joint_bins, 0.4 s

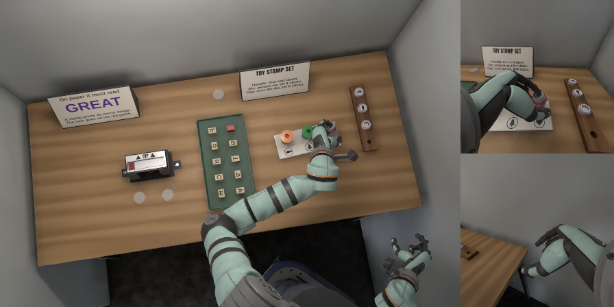R joints 8 5 -51 123 -5 -104 139, 377 -3 937, 50 50 -71, 70 -71 0, 32, tips 13 9 104, 12 70 106, 6 37 62. L joints 15 33 -23 102 14 -81 143, 531 295 875, 62 -29 -73, -38 -92 4, 21, tips 12 -16 104, 15 -62 105, 6 -37 62. Torso joints 313. Base. Camera 88 309 2205, 17 14 -98, 57 -82 -2

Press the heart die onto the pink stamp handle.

128 128 128 128 128 128 128 102 128 128 128 128 128 128 128 128 128 128 127 127 125 125 132 128 70 128 128 128 127 127 128 128 128 128 128 128 128 128
